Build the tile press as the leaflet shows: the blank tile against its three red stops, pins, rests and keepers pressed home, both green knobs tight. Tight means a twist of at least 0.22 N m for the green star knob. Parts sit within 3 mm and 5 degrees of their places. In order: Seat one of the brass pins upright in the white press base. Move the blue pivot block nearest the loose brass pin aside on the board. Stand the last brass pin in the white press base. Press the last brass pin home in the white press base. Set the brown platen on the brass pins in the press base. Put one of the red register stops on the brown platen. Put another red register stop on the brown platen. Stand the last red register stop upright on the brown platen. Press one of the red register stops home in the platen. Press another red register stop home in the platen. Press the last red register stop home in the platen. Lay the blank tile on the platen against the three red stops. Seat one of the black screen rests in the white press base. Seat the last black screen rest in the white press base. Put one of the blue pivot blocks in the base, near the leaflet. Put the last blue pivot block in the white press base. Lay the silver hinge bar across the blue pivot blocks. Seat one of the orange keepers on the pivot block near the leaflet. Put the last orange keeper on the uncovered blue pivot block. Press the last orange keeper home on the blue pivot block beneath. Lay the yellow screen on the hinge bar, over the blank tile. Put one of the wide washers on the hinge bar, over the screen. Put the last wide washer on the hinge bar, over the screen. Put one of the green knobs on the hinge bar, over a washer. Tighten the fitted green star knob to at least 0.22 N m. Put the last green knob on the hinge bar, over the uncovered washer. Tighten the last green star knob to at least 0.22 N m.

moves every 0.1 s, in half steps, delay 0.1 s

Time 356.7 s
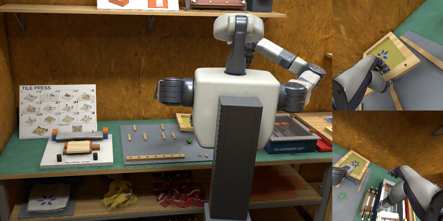C521 R599607701500600500504500600096t515488623i521606624m504606625r487607622l472604602e665591636 L553700728498600501508501400022t515472624i520435625m504435625r487435621l473438609e500620650

L500474500
L496470497
L482472491502488499500
L465476485504476500500t501475491i500518494e470482502
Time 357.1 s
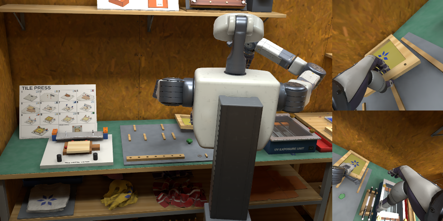C521 R599607701500600500504500600096t515488623i521606624m504606625r487607622l472604602e665591636 L553697728498600501508501400022t516471624i520434626m504434625r487435622l473438609e498618650

L450482479504466500500e463484499
L444486475503462501500e464488496
L440490473503460501500e466498495
L439492471504458503500e467498493
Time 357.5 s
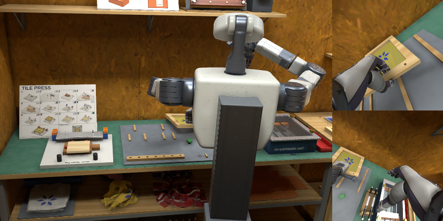C521 R599607701500600500504500600096t515488623i521606624m504606625r487607622l472604602e665591636 L545693724498600502527503404022t516471624i521434626m504434625r487435622l473438609e492616650

L438494472505458502500e470498495
L438494472505458502500
L438496472504460503500t499475492
L439498471503460501500
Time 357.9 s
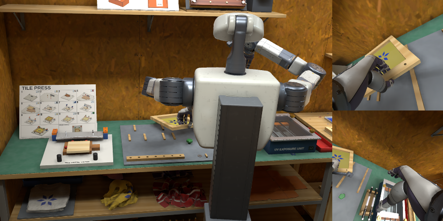C521 R599607701500600500504500600096t515488623i521606624m504606625r487607622l472604602e665591636 L533692719497600504553505415022t516471624i521434626m504434625r487435622l473438609e485615648

L438498472503458501500
L439500471504458503500
L438502472504458503500
L439504471504458503500e479504491
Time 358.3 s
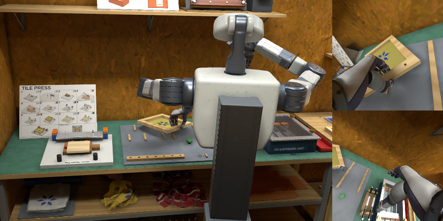C521 R599607701500600500504500600096t515488623i521606624m504606625r487607622l472604602e665591636 L521692714495600505574507433022t516471624i521434626m504434625r487435622l473438609e480617646

L439502474503458501500e480502492
L440504473504460503500e479504491
L438506472504460503500e478508489
L439510471504460503500e480510488
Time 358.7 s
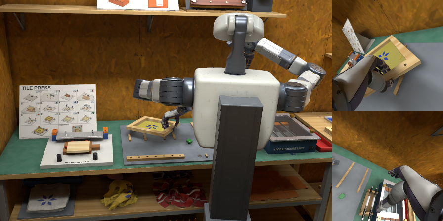C521 R599607701500600500504500600096t515488623i521606624m504606625r487607622l472604602e665591636 L509693708494600505590508456022t516471624i521434626m504434625r487435622l473438609e475618644

L440512473503460501500
L446514474503462501500
L456512480503468501500
L470510486502478504500
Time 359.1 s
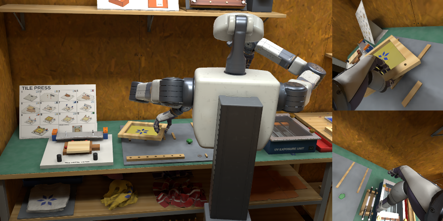C521 R599607701500600500504500600096t515488623i521606624m504606625r487607622l472604602e665591636 L497695703492600505598508482022t516471624i521434626m504434625r487435622l473438609e471620642

L486504494502488504500
Lt498475491m500508497
hold
hold
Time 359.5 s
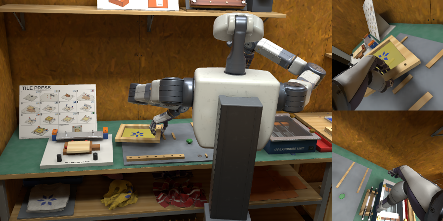C521 R599607701500600500504500600096t515488623i521606624m504606625r487607622l472604602e665591636 L493697701491599506599509492022t516471624i521434626m504434625r487435622l473438609e470621641

hold
L499500498
L501504497501502502500
L503508496502506504500
L504510495504508503500
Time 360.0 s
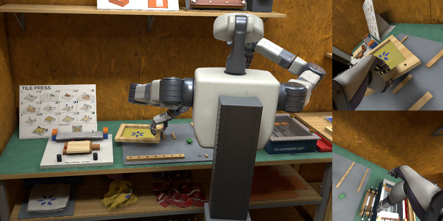C521 R599607701500600500504500600096t515488623i521606624m504606625r487607622l472604602e665591636 L493697701491599506599510492022t515471624i521434626m504434625r487435622l473438609e470621641

L504510498504506503500
L502510499504504503500
L500510500
L500510500501502502500t499478493i499516495m501508497r501504499
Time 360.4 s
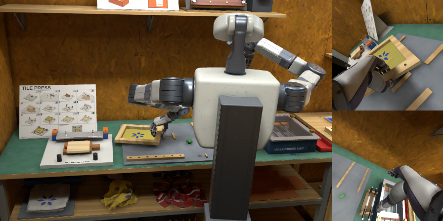C521 R599607701500600500504500600096t515488623i521606624m504606625r487607622l472604602e665591636 L494699701490599508599511488022t515471624i521434626m504434625r487434622l473438609e469622640

Lt499490497i500508498m500504499r500502500
Lt500501500i500499500m500499500r500499500
L499498498t500503500i500497500m500497500r500497500l500497500
Lt500504500i500495500m500495500r500495500l500495500
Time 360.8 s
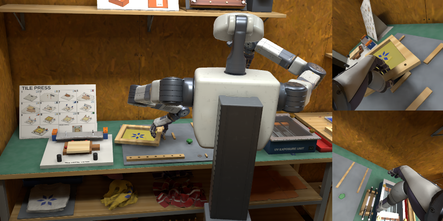C521 R599607701500600500504500600096t515488623i521606624m504606625r487607622l472604602e665591636 L494700701490599509599511487024t515473624i521433626m504434626r487434622l473438609e470623640

L500498500t500508500i500491500m500491500r500492500l500488500
L500496500i500494500m500494500l500488500
Li500497499
hold
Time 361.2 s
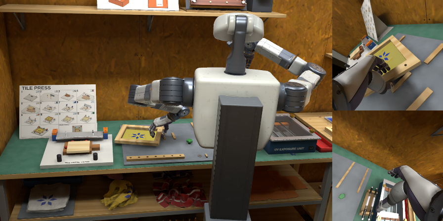C521 R599607701500600500504500600096t515488623i521606624m504606625r487607622l472604602e665591636 L493700701490599509599512487038t515479624i521425626m504425626r487426622l473427609e469623640

hold
Lt500499500
Lt500499500
L500498500
L500486500
L500476500499500498500t500501500r500499500l500499500
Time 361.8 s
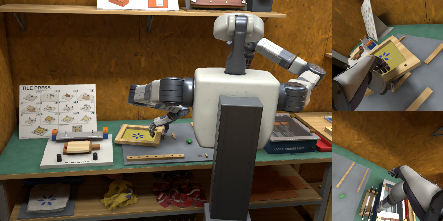C521 R599607701500600500504500600096t515488623i521606624m504606625r487607622l472604602e665591636 L493699701490599509599512487040t515480624i521425625m504425625r487425622l473423609e469623640

L498472501498498492500e484478499
L496474500495496487500l500499500
L496478502495496487500
L496484502494496489500
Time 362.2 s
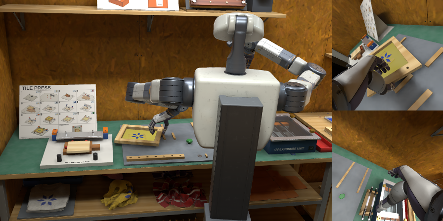C521 R599607701500600500504500600096t515488623i521606624m504606625r487607622l472604602e665591636 L493694701495600507599506489041t515481624i521425625m504425625r487424622l472423609e467619640

L498492501
hold
hold
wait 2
L500512500
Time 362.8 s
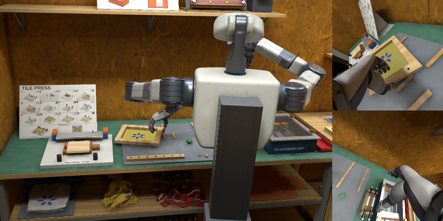C521 R599607701500600500504500600096t515488623i521606624m504606625r487607622l472604602e665591636 L493693701498600505599502490041t515481624i521425625m504425625r487424622l472422609e465618639

L502524499502500499500
L502530499
L500524500
L500522500
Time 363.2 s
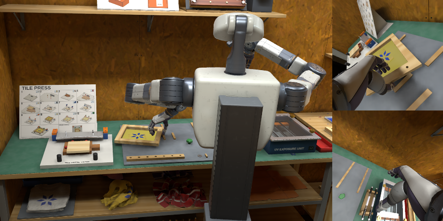C521 R599607701500600500504500600096t515488623i521606624m504606625r487607622l472604602e665591636 L493697701499600506599502490041t515481624i521425625m504425625r487424622l472422609e466620639

L500520500
L500514500
hold
hold
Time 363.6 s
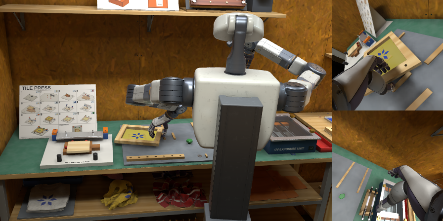C521 R599607701500600500504500600096t515488623i521606624m504606625r487607622l472604602e665591636 L493700701499600506599502490041t515481624i521425625m504425625r487424622l472422609e467622639

Lt500495500i500504500m500505500r500506500l500505500
hold
Li500504500m500505500r500506500l500505500
Lt500496500i500504500m500505500r500506500l500505500
Li500504500m500505500r500506500l500505500
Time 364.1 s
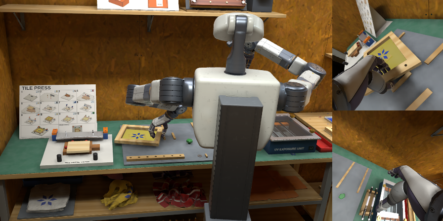C521 R599607701500600500504500600096t515488623i521606624m504606625r487607622l472604602e665591636 L493700701499600506599502490032t515477624i521429625m504430625r487430622l472427609e467622639

Lt500497500i500504500m500505500r500506500l500505500
Lt500496500i500504500m500506499r501501499l500505500
Lt500501500i500504500m500500499l500505500
Li500504500l500505500
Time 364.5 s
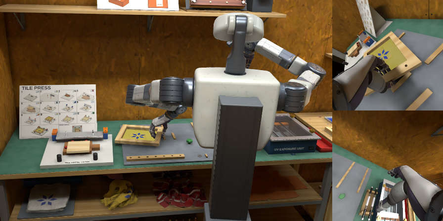C521 R599607701500600500504500600096t515488623i521606624m504606625r487607622l472604602e665591636 L493700701499600506599502490025t515475624i521434625m504435626r487435622l472433609e467622639

Lt500494499i500501500m500502500
Lt501482496i500506498m500506499r500501500
Lt502472491i500511496m501508498r500502500
Lt503471490i499514496m501509497
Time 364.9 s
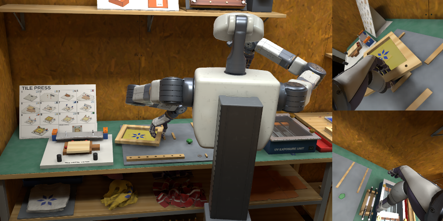C521 R599607701500600500504500600096t515488623i521606624m504606625r487607622l472604602e665591636 L493700701499600506599502490024t515474624i521435625m504435626r488434621l472438609e467622639

Li499515495m501510496r500503499l500501500
Lr500504499
hold
Lr500503499
hold
Lt501486496i500507498m500505498r500502500
L500498500t499500500i500501500m500501500r500500501
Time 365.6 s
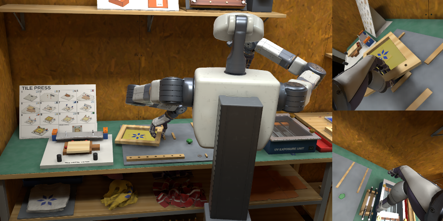C521 R599607701500600500504500600096t515488623i521606624m504606625r487607622l472604602e665591636 L493700701499600506599502490022t516473624i521435625m504435625r488435621l472439609e467622639

Lt500502500i500498500m500498500r500498500l500497500
L500496500t500504500i500496500m500496500r500495500l500495500
Lt500509500i500490500m500489500r500490500l499486500
L500496500i500491500r500491500l499486500
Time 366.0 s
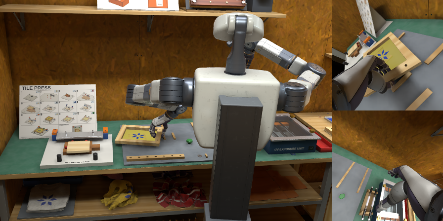C521 R599607701500600500504500600096t515488623i521606624m504606625r487607622l472604602e665591636 L493700701499600506599502490029t516476624i521432625m504432626r488432622l472435609e467622639

Lt499505500i500494500m500494500l500489500
Lt499500500l501495500
hold
Lt500499500
hold
L500498500
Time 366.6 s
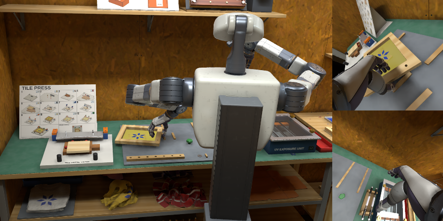C521 R599607701500600500504500600096t515488623i521606624m504606625r487607622l472604602e665591636 L493699701499600506599502490042t515482624i521424625m504424626r488424622l472422609e467622639

L500488500
L500478500500502500500
L500478500500512500500
L500486500500524500500
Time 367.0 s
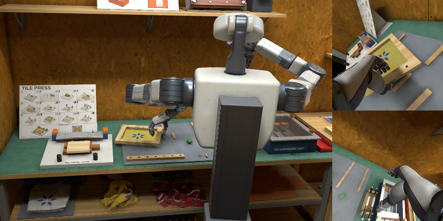C521 R599607701500600500504500600096t515488623i521606624m504606625r487607622l472604602e665591636 L493697701499600506599502489042t515482624i521424625m504424626r488424622l472422609e466621639

L500492500500534500500e472480490
L500492500500540500500
L500490500500542500500
L499490498500542500500
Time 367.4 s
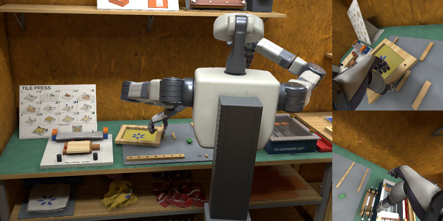C521 R599607701500600500504500600096t515488623i521606624m504606625r487607622l472604602e665591636 L493695701500600506594502466042t515482624i521424625m504424626r488424622l472422609e461618637

L499490498500540500500
L500490500500542500500
L500490500500542500500
L498490501500542500500e469480480
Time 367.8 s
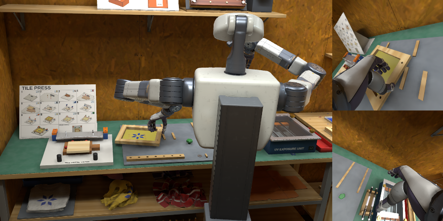C521 R599607701500600500504500600096t515488623i521606624m504606625r487607622l472604602e665591636 L493693701501600506581502442042t515482624i521424625m504424626r488424622l472422609e455615633

L500490500499542498500e469476480
L500490500499542498500
L499490498500540500500
L499490498500542500500
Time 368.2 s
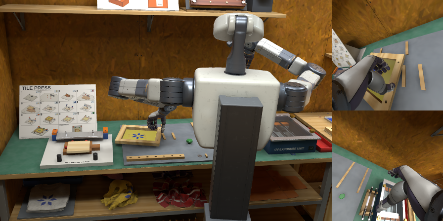C521 R599607701500600500504500600096t515488623i521606624m504606625r487607622l472604602e665591636 L494691701503600505562501421042t515482624i521424625m504424626r488424622l472422609e449611629

L500490500500542500500
L500488500500542500500
L500490500500540500500
L497490499500540500500
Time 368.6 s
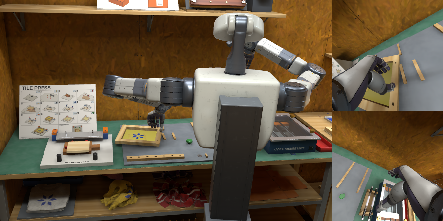C521 R599607701500600500504500600096t515488623i521606624m504606625r487607622l472604602e665591636 L493689700504600503537502407042t515482624i521424625m504424626r488424622l472422609e444608625

L499490498499542498500e482480483
L499490498501542497500e482478483
L500490500502542499500
L499490498500542500500
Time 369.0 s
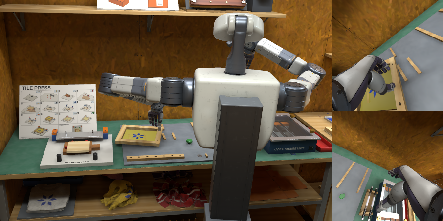C521 R599607701500600500504500600096t515488623i521606624m504606625r487607622l472604602e665591636 L493687700505600502510502401042t515482624i521424625m504424626r488424622l472422609e440605621

L500488500500542500500
L499490498500540500500
L498492496500540500500
L500492496500542500500
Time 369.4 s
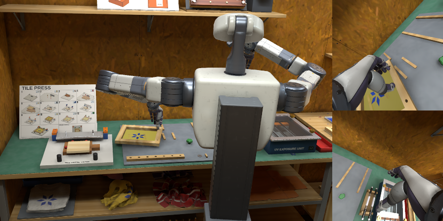C521 R599607701500600500504500600096t515488623i521606624m504606625r487607622l472604602e665591636 L493685700505600501483502402042t515482624i521424625m504424626r488424622l472422609e438602619

L500498496500542500500
L500502496500542500500
L501506497500542500500
L500508500500544500500
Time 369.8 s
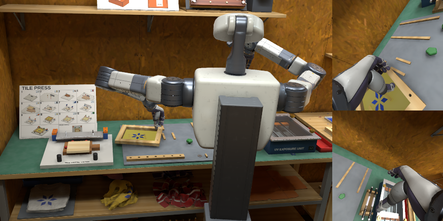C521 R599607701500600500504500600096t515488623i521606624m504606625r487607622l472604602e665591636 L493685699505600499456502410042t515482624i521424625m504424626r488424622l472422609e437598619

L500510500500542500500
L501510497500542500500
L501510497500542500500
L501510497500544500500
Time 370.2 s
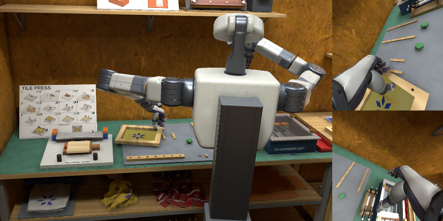C521 R599607701500600500504500600096t515488623i521606624m504606625r487607622l472604602e665591636 L493686699505600498433502426042t515482624i521424625m504424626r488424622l472422609e438601620

L502510499500544500500
L502510499500542500500
L500510500500542500500e520518521
L500510500500542500500
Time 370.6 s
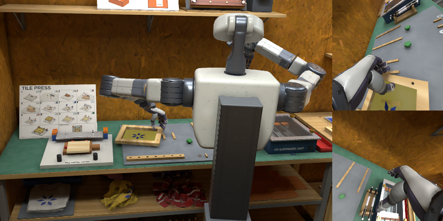C521 R599607701500600500504500600096t515488623i521606624m504606625r487607622l472604602e665591636 L493688698504600496415501448042t515482624i521424625m504424626r488424622l472422609e440607621

L501510502500542500500
L500510500500542500500
L500512500500542500500
L500510500500542500500
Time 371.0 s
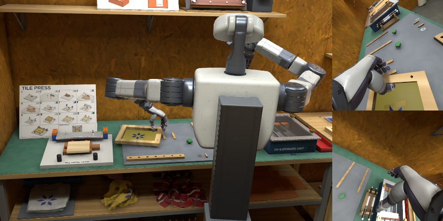C521 R599607701500600500504500600096t515488623i521606624m504606625r487607622l472604602e665591636 L493690698503600495404502473042t515482624i521424625m504424626r488424622l472422609e445611626

L500510500500542500500
L500510500500538500500
L500508500500532500500
L500506500500522500500
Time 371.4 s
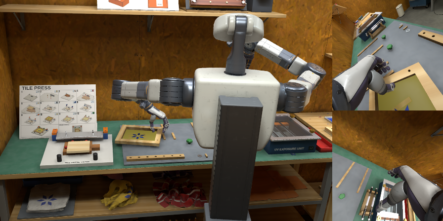C521 R599607701500600500504500600096t515488623i521606624m504606625r487607622l472604602e665591636 L493692698502600495400502500042t515482624i521424625m504424626r488424622l472422609e452614631

L500502500500512500500
hold
hold
L500500500
hold
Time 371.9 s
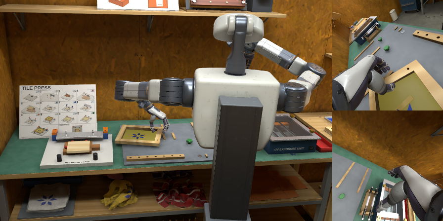C521 R599607701500600500504500600096t515488623i521606624m504606625r487607622l472604602e665591636 L493693698502600495400502508042t515482624i521424625m504424626r488424622l472422609e455615633

hold
L500514500
L500524500e512506510
L500530500499500503500e514508504
L500524500e511508503
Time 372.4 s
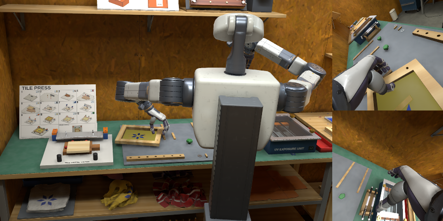C521 R599607701500600500504500600096t515488623i521606624m504606625r487607622l472604602e665591636 L493696698502600494400502508042t515482624i521424625m504424626r488424622l472422609e456616633

L502524499e510514502
L500520500e508512503
L500514500e505508502
Le503502501
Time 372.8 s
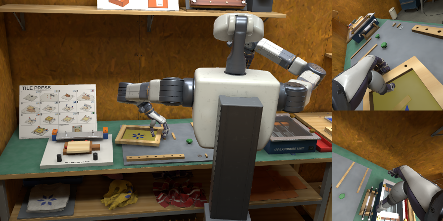C521 R599607701500600500504500600096t515488623i521606624m504606625r487607622l472604602e665591636 L493700698500600494400501507042t515482624i521424625m504424626r488424622l472422609e458618634

hold
Lt500495500i500505500m500506500r500505500l500504500
hold
Lt500495500i500505500m500506500r500505500l500504500
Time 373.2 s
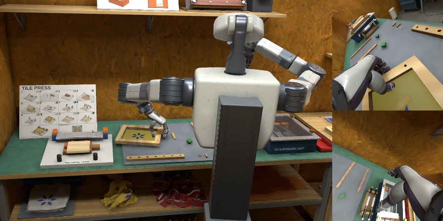C521 R599607701500600500504500600096t515488623i521606624m504606625r487607622l472604602e665591636 L493700698500600494400501507037t515480624i521427625m504427626r488427622l472424609e458619634

Lt500496500i500505500m500506500r500505500l500505500
Lt500496500i500505500m500506500r500505500l500505500
Lt500496500i500505500m500506500r500505500l500505500
Lt500495500i500505500m500501499r500505500l500505500
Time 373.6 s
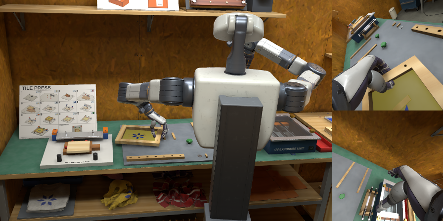C521 R599607701500600500504500600096t515488623i521606624m504606625r487607622l472604602e665591636 L494700698500600494400501508026t515475625i521433625m504434626r488433622l472430609e458619634

Lt500500499i500506500r500505500l500505500
Lt500494498i500503499m500503498r500502500l500507500
Lt501482495i500507497m500507498r500503499
Lt503471491i499511496m500509498r500503499
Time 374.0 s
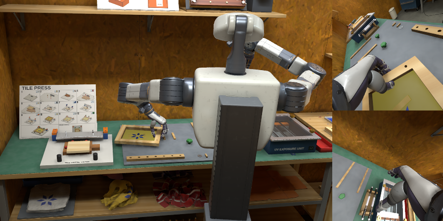C521 R599607701500600500504500600096t515488623i521606624m504606625r487607622l472604602e665591636 L493700698500600494400501508025t515476624i521436626m504435625r487436622l472437609e458619634

Lt503469490i499513496r500504499
L500500500t503471490m500508497
Li500514495m501509497
Lr501505498
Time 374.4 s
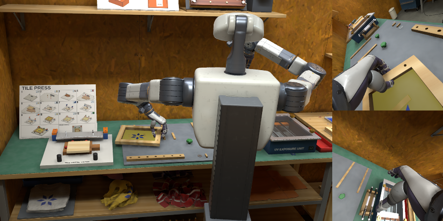C521 R599607701500600500504500600096t515488623i521606624m504606625r487607622l472604602e665591636 L493700698500600494400501508022t516473624i520435625m504436625r487436622l472439609e458619634

Lt502472490i500515495
hold
hold
L500492500
L500484500
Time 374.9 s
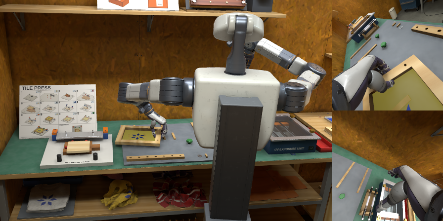C521 R599607701500600500504500600096t515488623i521606624m504606625r487607622l472604602e665591636 L493700698500600494400501508022t516473624i521436625m505436625r488437622l472439609e458619634

L500472500
L497464499500498500500t501472489i499514495r500503499
L493446499500488500500
L487432498500476500500
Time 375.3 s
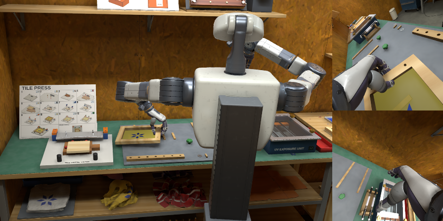C521 R599607701500600500504500600096t515488623i521606624m504606625r487607622l472604602e665591636 L493695698501600494400501507022t516474625i521436625m505437625r488437621l472439609e456616634

L470422495499466503500e440448464
L452420491497462504500e438446451
L435426489497460504500e439450444
L425434487498458501500e442460442
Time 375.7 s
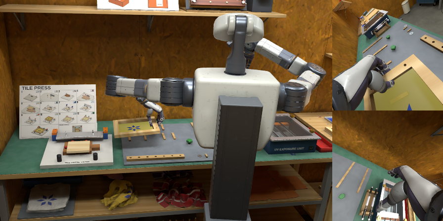C521 R599607701500600500504500600096t515488623i521606624m504606625r487607622l472604602e665591636 L487680697501600494401500485022t516474624i521436625m505437625r487437621l472439609e446608627

L417446485498458501500t500471490i500513496e447466438
L415450484498460501500e453470437
L412460483497460504500
L409468482497460504500
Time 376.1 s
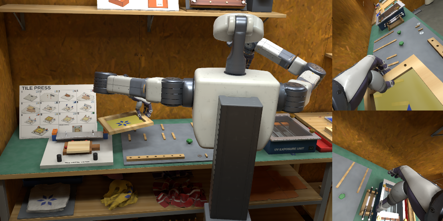C521 R599607701500600500504500600096t515488623i521606624m504606625r487607622l472604602e665591636 L471670694503600494409500458022t516474625i521436625m505437625r487437621l472439609e435601615

L405472482497460504500
L403474483497460504500
L404480485497460504500
L403488483497458504500
